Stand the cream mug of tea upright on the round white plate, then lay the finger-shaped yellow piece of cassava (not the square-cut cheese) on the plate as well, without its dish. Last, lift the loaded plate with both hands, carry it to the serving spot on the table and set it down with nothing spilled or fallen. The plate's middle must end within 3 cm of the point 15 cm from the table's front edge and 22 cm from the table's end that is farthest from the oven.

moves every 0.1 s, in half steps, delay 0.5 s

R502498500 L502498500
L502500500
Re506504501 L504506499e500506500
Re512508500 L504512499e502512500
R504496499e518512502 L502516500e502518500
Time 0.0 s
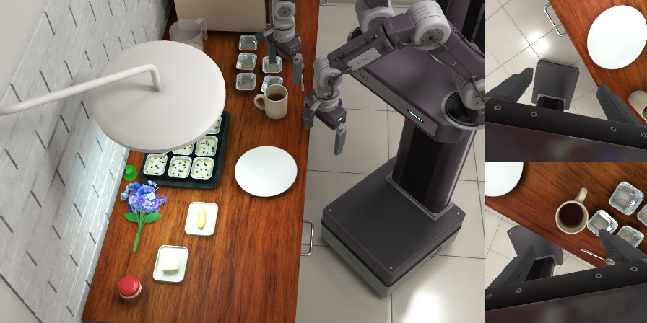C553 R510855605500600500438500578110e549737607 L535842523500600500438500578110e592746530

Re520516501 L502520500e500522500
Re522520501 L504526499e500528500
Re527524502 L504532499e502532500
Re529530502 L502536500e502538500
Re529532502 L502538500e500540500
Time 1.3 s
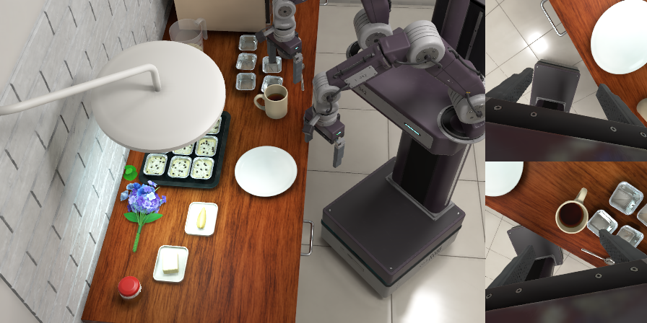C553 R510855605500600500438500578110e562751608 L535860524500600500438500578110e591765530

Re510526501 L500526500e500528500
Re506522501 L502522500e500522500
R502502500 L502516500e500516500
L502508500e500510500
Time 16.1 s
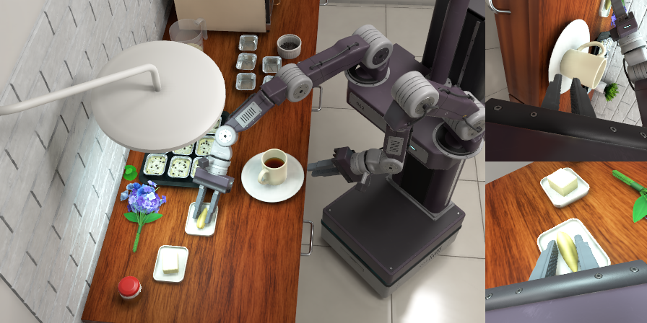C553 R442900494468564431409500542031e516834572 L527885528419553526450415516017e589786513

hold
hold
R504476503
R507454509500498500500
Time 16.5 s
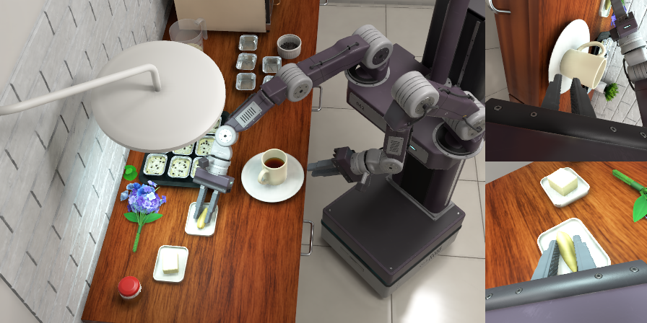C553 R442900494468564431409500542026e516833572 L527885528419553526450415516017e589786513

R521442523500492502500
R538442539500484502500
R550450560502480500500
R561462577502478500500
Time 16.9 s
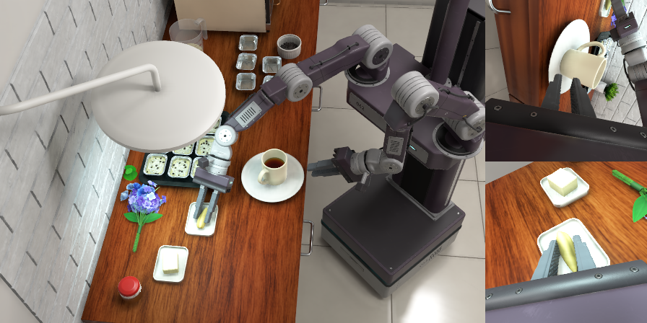C553 R442900494468564431409500542026e516832572 L527885528419553526450415516017e589786513

R568474586502478502500
R572484587501478504500
R576496587501480506500
R578506584501484508500
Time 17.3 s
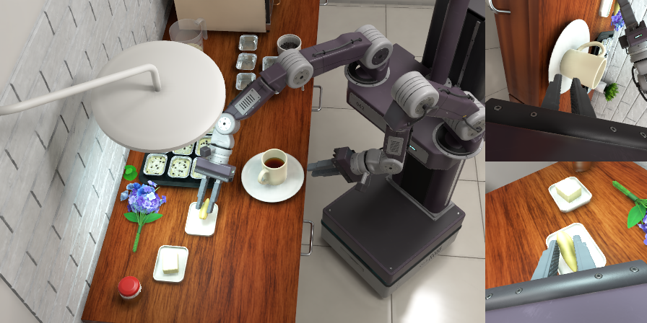C553 R447888500472564428407499536026e517813577 L527885528419552526450415516017e589786513

R575514575501486508500
R567522562503488508500
R554528543503492506500
R542530527503494504500
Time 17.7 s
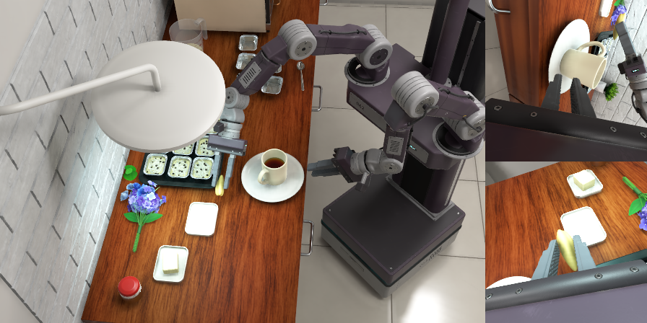C553 R461883517481564425402496522026e520797588 L527885528419552526450415516017e589786513

R526520513503496504500
hold
R504500501
hold
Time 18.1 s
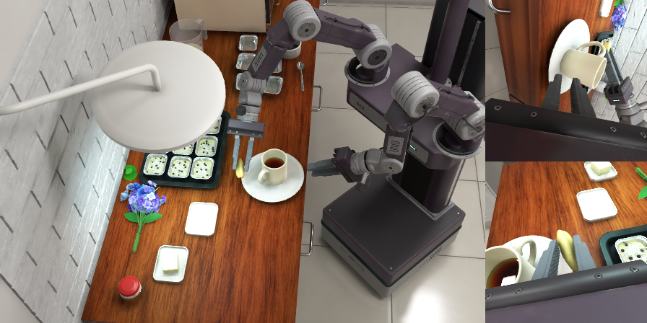C553 R476887532483563424401489514026e523791594 L527885528419553526450415516017e589786513

R502502502
R502516500
R502532500
R502534500
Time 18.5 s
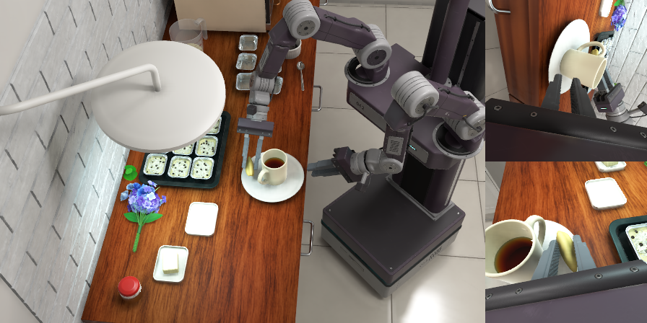C553 R480890534483564425401487511026e522792594 L527885528419553526450415516017e589786513

R502526500500500500508
R502512502
hold
hold
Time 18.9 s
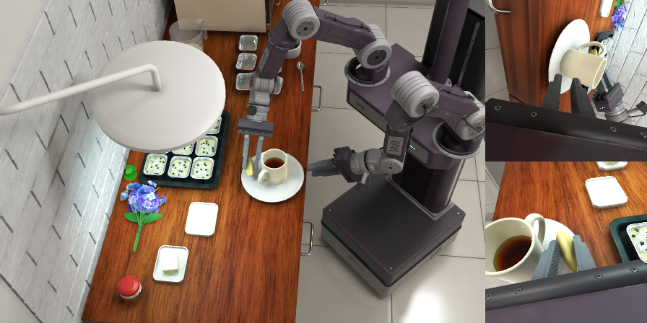C553 R480893534483564425401488511026e520794594 L527885528419553526450415516017e589786513

hold
hold
hold
R506472511
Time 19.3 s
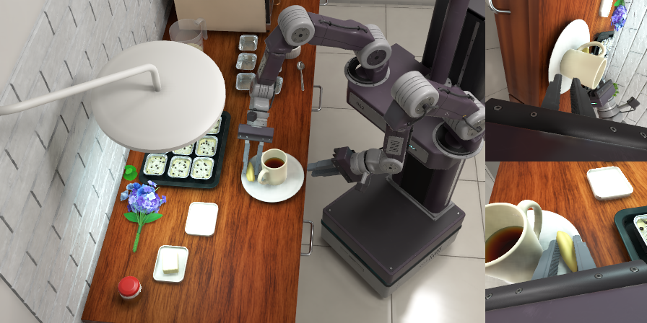C553 R480898535484564425401488511034e519797593 L527885528419553526450415516017e589786513

R505446524500502498500
R500444532496514484500
R495460537491524467500
R495478539488532453500
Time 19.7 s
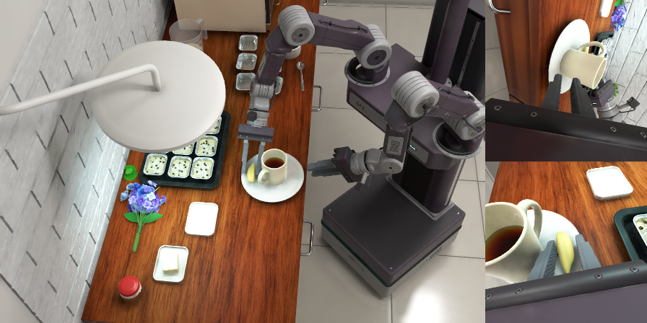C553 R480898535484564425401488511034e519797593 L527885528419553526450415516017e589786513

R499494540489534445493
R512504541488534443500
R523508539490534441500
R531510536490532441500
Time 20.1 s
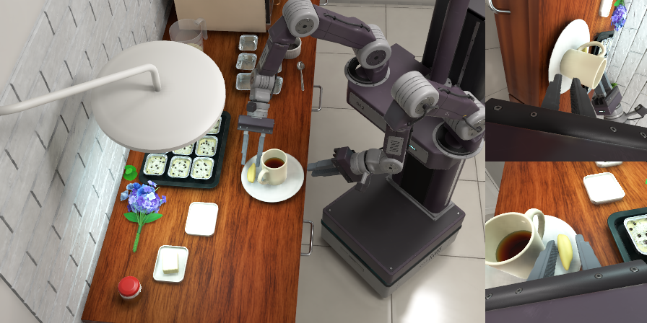C553 R480889540483564425402496518034e523790599 L527885528419552526450415516017e589786513

R535510536490530439493 L502500500
R537512535492530439500 L501508496
R537512535492528439497 L501518492
R539510533492526441500 L500526488
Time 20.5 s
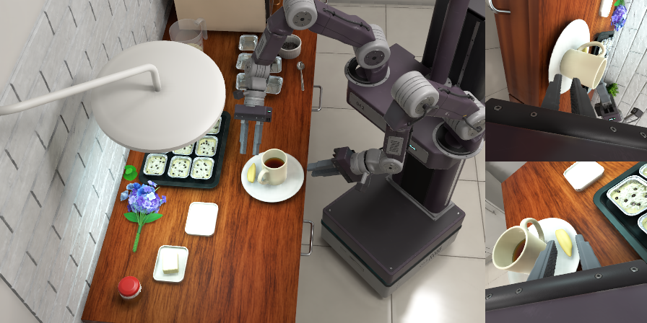C553 R481888549489562422416535540027e521791605 L527885528419553526450415516017e589786513

R537510531493526445500 L500528488
R531508524494522452500 L500524488
R525506519495516464500 L503518492
R515502510499508480500 L503510496
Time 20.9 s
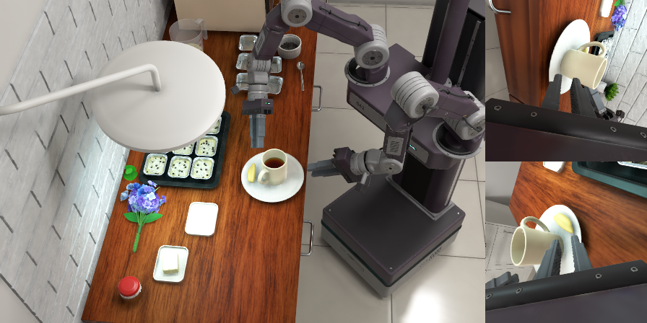C553 R488891556498559420451570552017e518794611 L527887527419552526450415516017e587788512

hold
hold
hold
R501510496 L498510500
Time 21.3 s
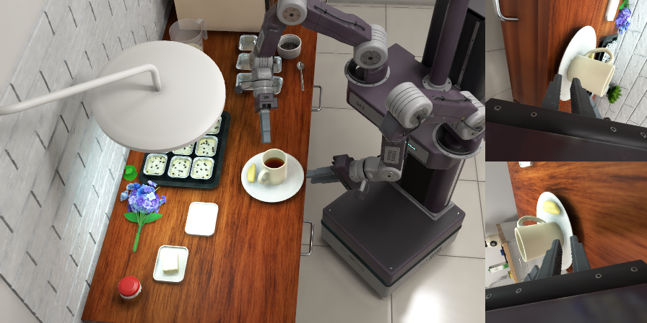C553 R495893562505554416490584553017e516798617 L526892525419552526450415516017e584793508

R503520492 L494520503
R504524485 L486524504
R503520479 L483520506
R505512475 L479512507
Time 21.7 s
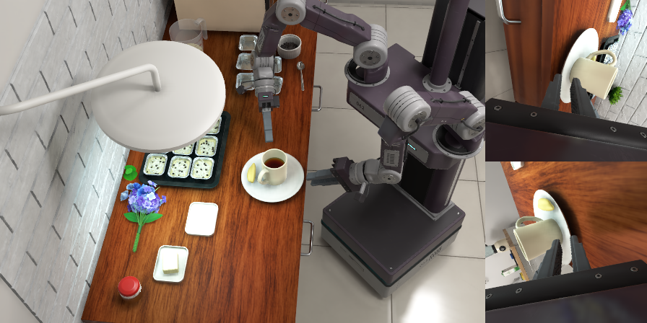C553 R496893563506553416496585553017e516798617 L526893524419552526450415516017e584794508

R504504473 L477504507
R505500475 L479500507
R506500481 L485500506
R505498489 L492498503
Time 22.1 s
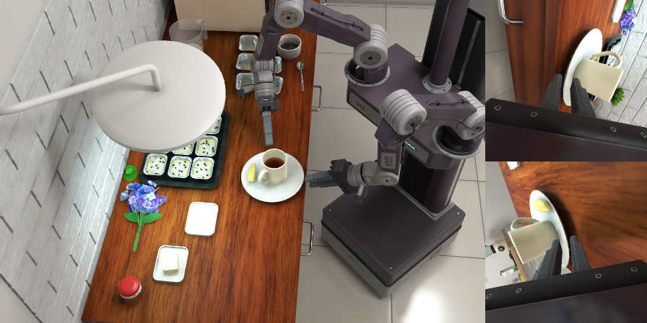C553 R496898561507553416496585553017e514802615 L524897525419553526450415516017e580799508

hold
L502498500
R502498500500500500493 L502498500500500500493
hold
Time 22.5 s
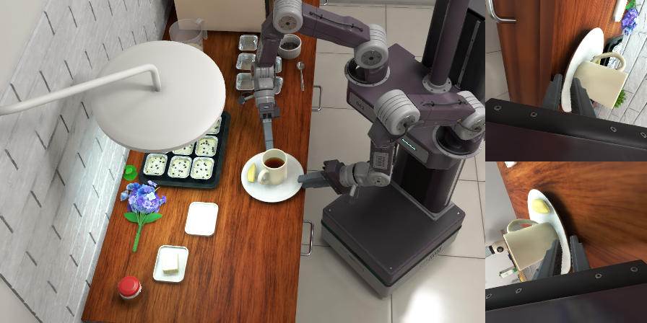C553 R496899555507553416496585553017e513803612 L519899527419553526450415516017e578800511

L502498500500500500496
R502498500498500500496
L502496500500500502497
R504496499500500500497
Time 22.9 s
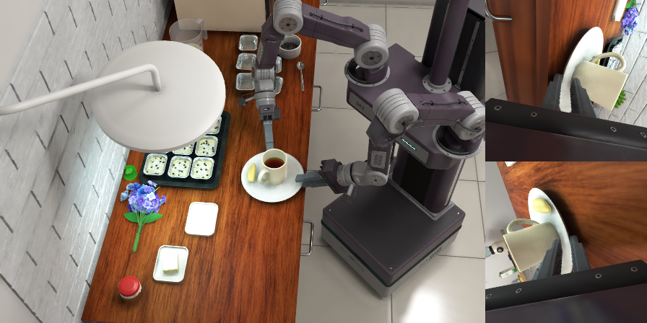C553 R496899555506553416496585553017e513803611 L518899527419553526450415516017e578800511

hold
hold
L502496502498500500500
hold
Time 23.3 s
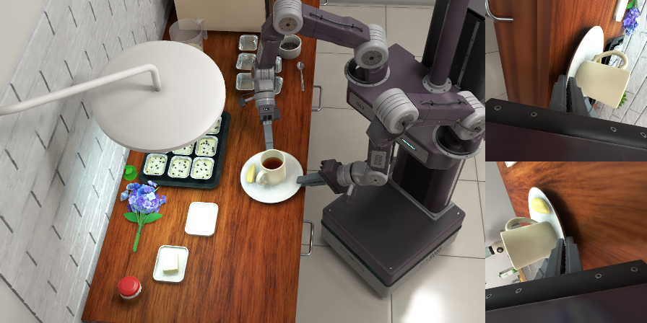C553 R496899555506553415496585553004e513803612 L518899527419553526449415516003e578800511

hold
R504496497
hold
hold
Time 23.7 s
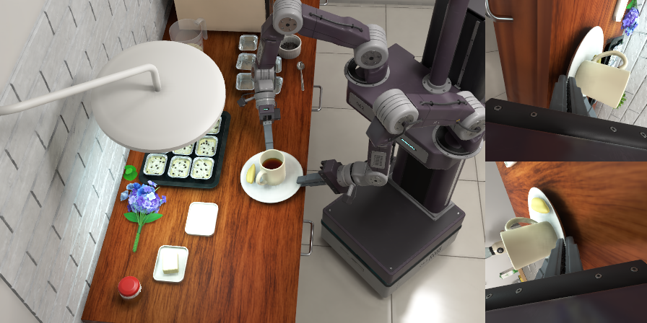C553 R496899555506554416497584553003e513803611 L518899527419553526449415515003e578799511

R504490497 L500490502
R504482499 L500482502
R504472499 L502474502
R504470497 L502470500
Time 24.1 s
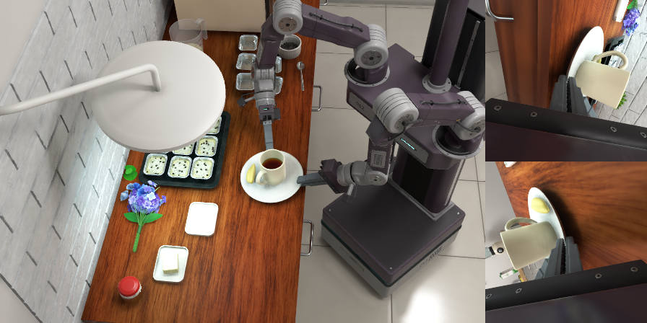C553 R496899555507554416497584554003e513803611 L518899527419553526449415515003e578799511

R504478497 L500478500
hold
hold
hold
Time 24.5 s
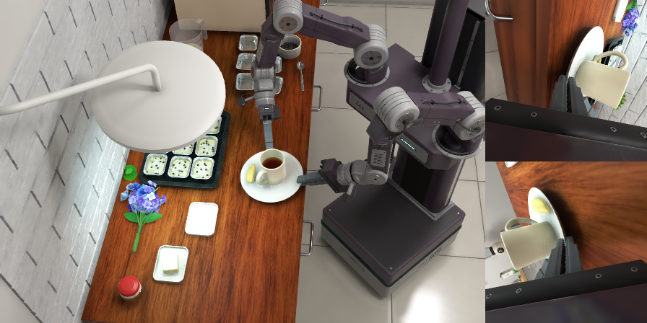C553 R496897555506554416497584554003e515800611 L518897527420554526449416515003e580797512

R500488488496498503500 L499488490497502504500
R499480474497498504500 L497480476
R494476458497498504500 L493476461495500505500
R493476448495498505500 L489474451495500507500
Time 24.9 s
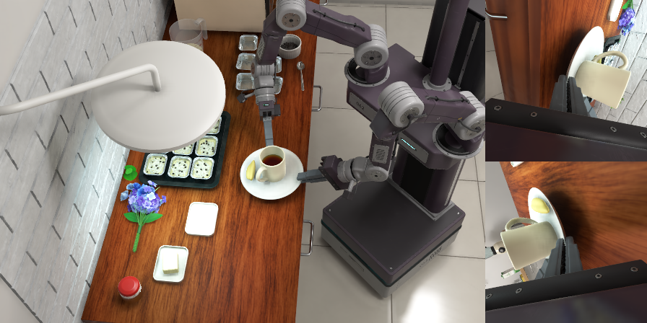C553 R496894555506554416497584554003e516798611 L518894527419553526449416515003e581795513

R489476435495500505500 L485476435495500507500
R485478421495500505500 L482478424
R482482410497498504500 L480482412495500505500
R481484402 L477484404
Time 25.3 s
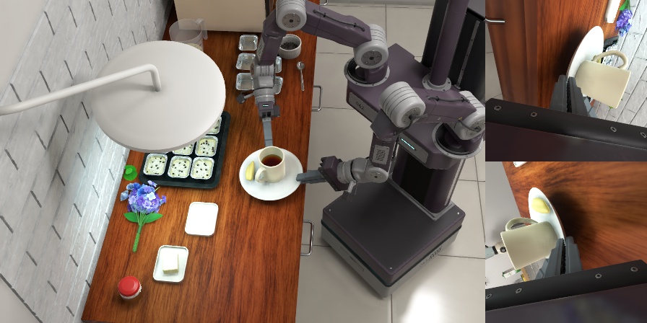C553 R495892551506553415496585553003e517797608 L517892523419553525450415516003e583793510

R480486400 L476488400496500503500
R482492399 L476492400
R482496399 L476496400
R480500400 L476500400
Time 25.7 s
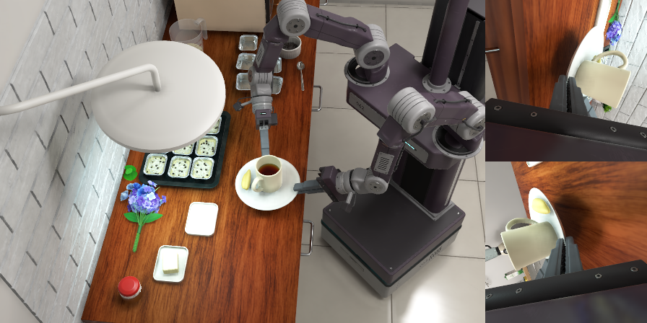C553 R492889537504551414494586551003e518797598 L514889509418552525451414517003e588793502

R481504404 L477504404
R484508409 L478510410
R485512419 L479514420
R486516429 L482516430
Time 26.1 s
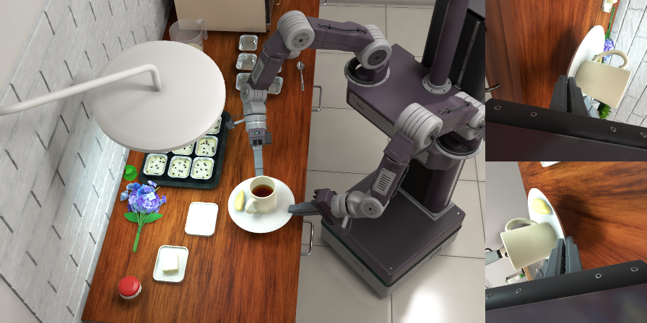C553 R487888515504551414494586551003e519801586 L509887488418552525451414518003e591800493

R490518441 L484520442
R492520453 L488522453
R495522464 L491524465
R499522474 L493522477
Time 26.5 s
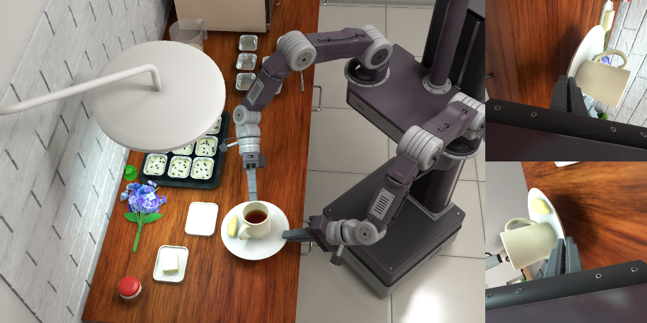C553 R482891496505552414494586551003e519811575 L504890468418552525451414518003e591812485

R500518486 L494520487
R501514494498498500510 L495514495496500503510
L498506500
R502500502498500502500
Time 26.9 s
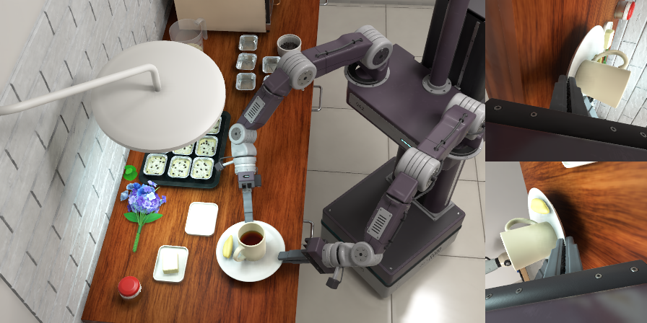C553 R479896483505551414494586551003e518823570 L501895456418552525452414518003e591826480

hold
hold
hold
hold
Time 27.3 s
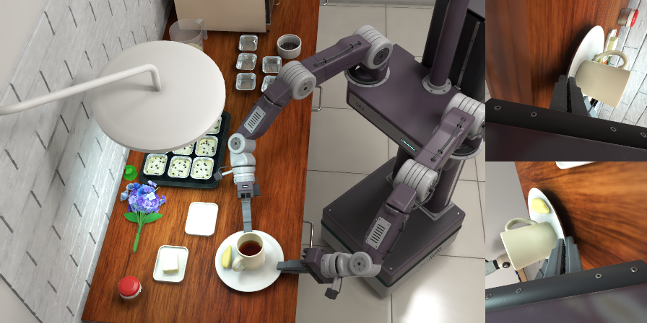C553 R479900480505551414494586551013e518828569 L501900453418551525452414518005e591832479

hold
hold
R501498504
hold
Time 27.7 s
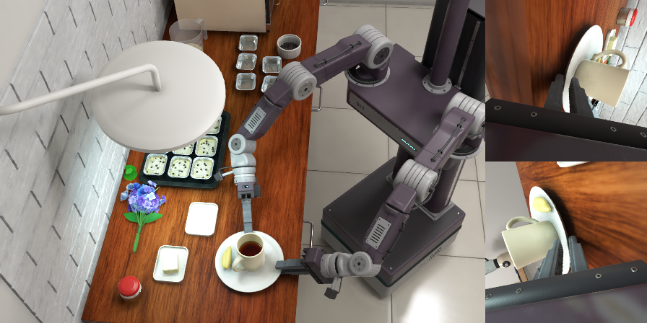C553 R479900480505551414493586550013e518828569 L500900453417551524452414519013e591832480

hold
hold
R500494516 L514492498
R498488533 L529488494
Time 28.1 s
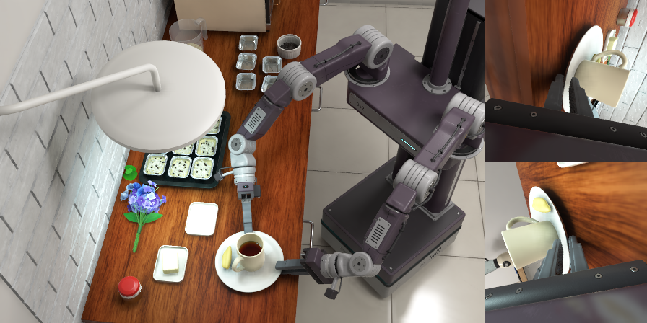C553 R479900480505551414493586550013e518828569 L500900453417551524453414519013e591832480

R498476545 L543476490
R498466549 L549466489
R498452547 L545452490
R497442541500498500540 L537442491500500500540
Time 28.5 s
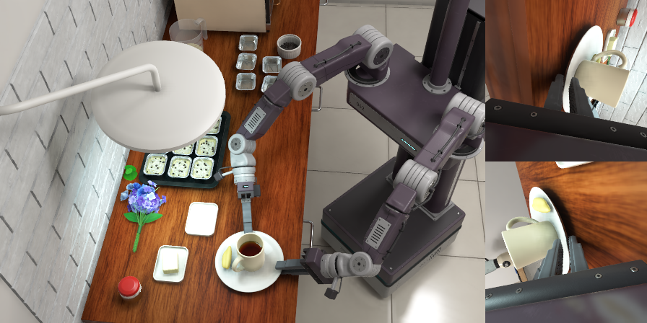C553 R478900481505551414493586550013e518827569 L501900453417551524452414519013e591831479

R500440530500498498540 L529440494500500500540
R501448522500500498540 L522448497502500500536
R502468512500500500511 L512468498
hold
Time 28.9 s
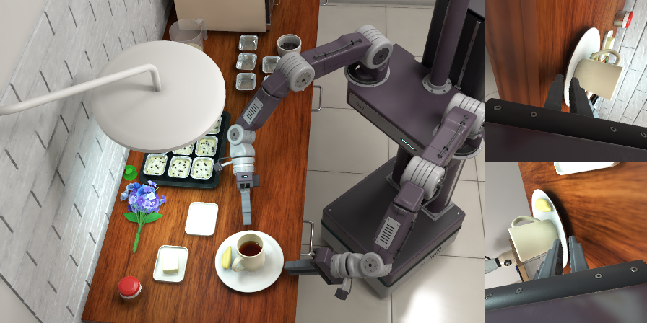C553 R478895490504550414493586550013e517818574 L509895450417551524453414519013e596822477

hold
L500498502
hold
hold
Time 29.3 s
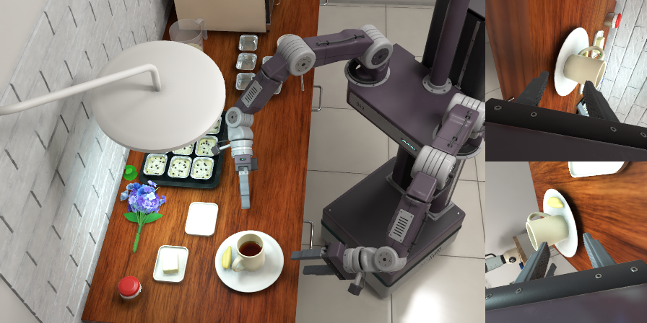C553 R477884496504550414493586550060e518809578 L515883448417551523453414518061e600813478

hold
hold
L500498502
hold
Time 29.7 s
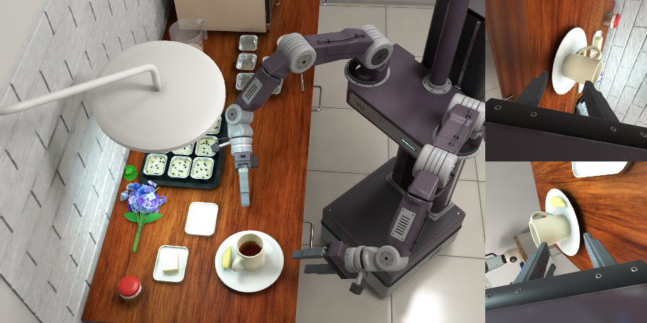C553 R477884496504550414493586550060e518809578 L515883448417551524452414518061e600813478

hold
hold
hold
hold
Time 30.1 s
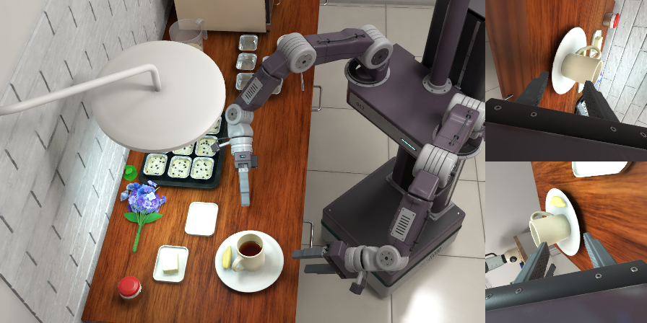C553 R477883496504550414493586550060e518809578 L515883448417551524453414518061e600813478

hold
hold
hold
hold
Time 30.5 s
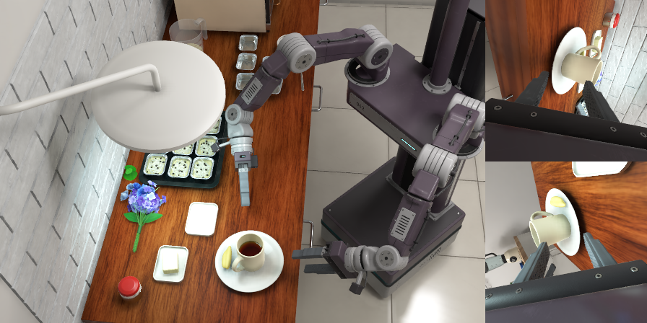C553 R477883496504550414493586550060e518809578 L515883448417551524453414518061e600813478

hold
hold
hold
hold
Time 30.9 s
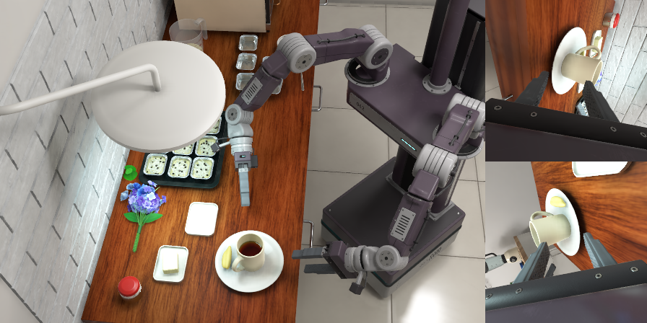C553 R477883496504550414493586550060e518809578 L515883448417551524453414518061e600813478

done
